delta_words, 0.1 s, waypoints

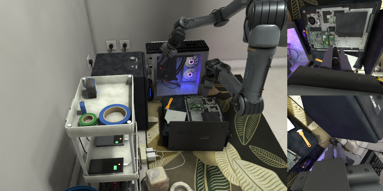R 86 707 1268, -50 87 7, -73 -45 52, 14. L 348 822 1067, -4 99 12, -25 11 -96, 20. Base. Camera 1138, -2 61 79, 100 4 0

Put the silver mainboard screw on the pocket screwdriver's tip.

R tipnear 1 L down 30 away 30 tipnear 6 ccw 6 tipright 3 close 20 B500500500
